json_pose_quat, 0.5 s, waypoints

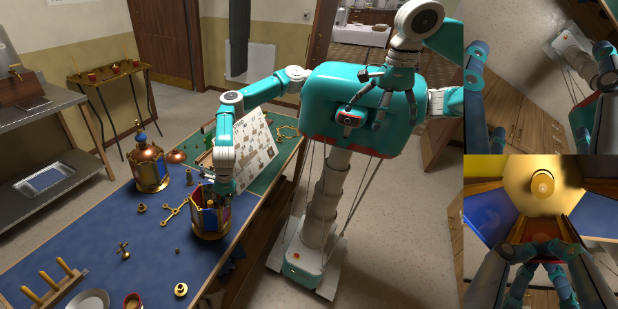R 572 -309 967, 1 -1 -100, -78 62 -2, 4, tips 0 -8 122, 8 0 123, 0 9 122, -9 0 123. L 414 67 1359, 0 0 -100, 0 -100 0, 126, tips 0 73 123, 73 0 123, 0 -73 123, -73 0 123. Base. Camera 1076 28 1645, -69 -41 -60, -51 86 -1
{"right": {"position": [0.572, -0.309, 0.967], "rotation": [0.003, -0.434, 0.901, -0.007], "gripper": 0.004, "thumb": [0.000, -0.008, 0.122], "index": [0.008, 0.000, 0.123], "middle": [0.000, 0.009, 0.122], "ring": [-0.009, 0.000, 0.123]}, "left": {"position": [0.414, 0.067, 1.359], "rotation": [0.001, 1.000, 0.000, -0.001], "gripper": 0.126, "thumb": [0.000, 0.073, 0.123], "index": [0.073, 0.000, 0.123], "middle": [0.000, -0.073, 0.123], "ring": [-0.073, 0.000, 0.123]}, "base": [0.000, 0.000, 0.000]}

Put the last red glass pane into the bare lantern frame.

{"right": {"rotation": [0.002, -0.434, 0.901, -0.003], "gripper": 0.011, "thumb": [0.000, -0.012, 0.122], "index": [0.012, 0.000, 0.123], "middle": [0.000, 0.013, 0.122], "ring": [-0.013, 0.000, 0.122]}, "left": {"rotation": [0.000, 1.000, 0.000, -0.001]}}
